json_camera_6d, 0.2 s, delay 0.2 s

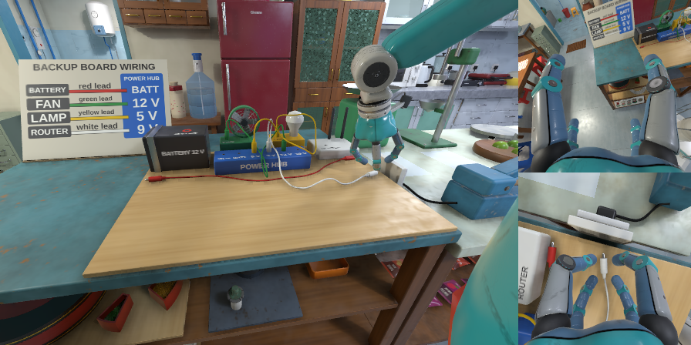R 280 -32 519, 35 74 58, -31 67 -67, 34, tips 0 -24 123, 23 0 123, 0 24 123, -24 0 123. L -448 -66 -211, -15 4 99, 82 -56 15, 126, tips 0 73 123, 73 0 123, 0 -73 123, -73 0 123. Base. Head -44 28. Camera 272, 0 -88 -47
{"right": {"position": [0.280, -0.032, 0.519], "rotation": [0.887, -0.054, -0.459, -0.308, 0.672, -0.673], "gripper": 0.034, "thumb": [0.000, -0.024, 0.123], "index": [0.023, 0.000, 0.123], "middle": [0.000, 0.024, 0.123], "ring": [-0.024, 0.000, 0.123]}, "left": {"position": [-0.448, -0.066, -0.211], "rotation": [-0.554, -0.831, -0.050, 0.819, -0.555, 0.147], "gripper": 0.126, "thumb": [0.000, 0.073, 0.123], "index": [0.073, 0.000, 0.123], "middle": [0.000, -0.073, 0.123], "ring": [-0.073, 0.000, 0.123]}, "base": [0.000, 0.000, 0.000], "head": [-0.767, 0.489]}

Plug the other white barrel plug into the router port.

{"right": {"position": [0.279, -0.026, 0.523], "rotation": [0.893, -0.063, -0.445, -0.291, 0.675, -0.678], "gripper": 0.034, "thumb": [0.000, -0.024, 0.123], "index": [0.023, 0.000, 0.123], "middle": [0.000, 0.023, 0.123], "ring": [-0.023, 0.000, 0.123]}, "left": {"position": [-0.448, -0.066, -0.211], "rotation": [-0.555, -0.831, -0.050, 0.819, -0.555, 0.147], "gripper": 0.126, "thumb": [0.000, 0.073, 0.123], "index": [0.073, 0.000, 0.123], "middle": [0.000, -0.073, 0.123], "ring": [-0.073, 0.000, 0.123]}, "base": [0.000, 0.000, 0.000], "head": [-0.764, 0.488]}
